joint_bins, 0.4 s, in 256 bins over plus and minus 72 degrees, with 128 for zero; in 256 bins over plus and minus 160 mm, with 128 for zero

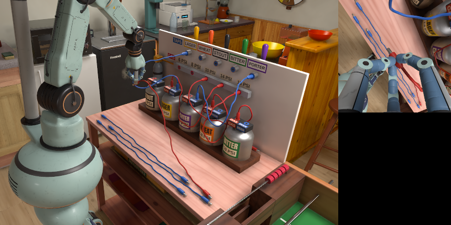R joints -18 9 118 11 38 68, 413 174 308, 14 20 -97, 54 -84 -9, 5, tips 0 -6 143, 12 5 145, -12 2 145. Torso joints 311. Base. Camera -305 -945 844, 57 67 -47, 78 -63 3

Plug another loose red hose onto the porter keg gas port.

132 134 110 97 135 130 0 128 128 128 128 129 128 127 129 129 128 128 128 128
